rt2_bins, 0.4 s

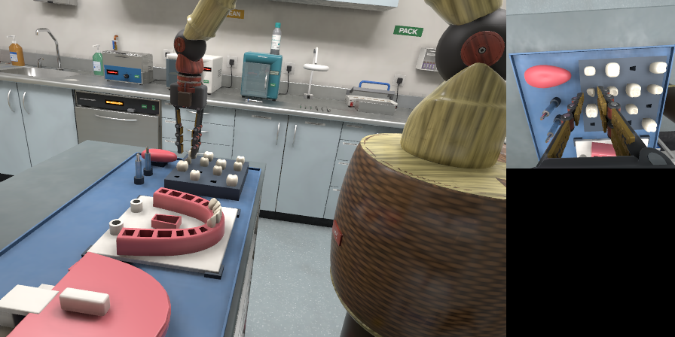R 573 -317 91, 0 1 -100, -99 12 0, 29. Base. Camera 415 565 404, -4 -92 -38, -100 0 10

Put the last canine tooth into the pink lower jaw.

0 127 128 109 127 129 128 255 128 128 128
